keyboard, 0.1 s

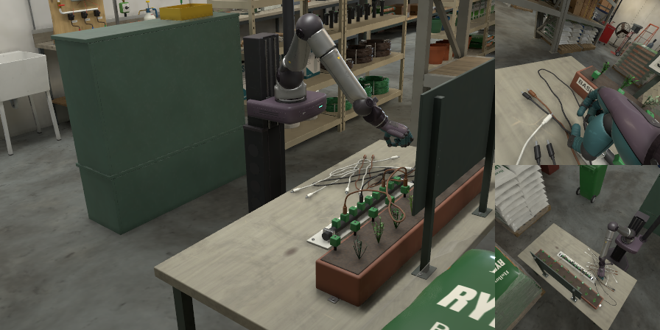R 551 726 1876, 19 96 20, 94 -12 -32, 6, tips 18 32 106, 18 62 108, 6 44 74, -10 40 66, -21 39 59. Base. Camera 845, -2 38 93, 100 6 0

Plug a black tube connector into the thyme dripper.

> d13 f4 w14 i2 e2
